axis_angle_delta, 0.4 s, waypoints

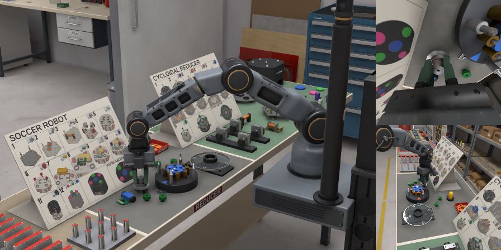R 498 364 48, -1 -1 -100, -83 -56 1, 23. Base. Camera -544 1677 899, 51 -78 -37, -84 -54 -2

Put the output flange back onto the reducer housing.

position: -1.9 -3.1 7.2; rotation: 0.05 -0.07 1.00 2.1; gripper: 1.8
base: 0.0 0.0 0.0
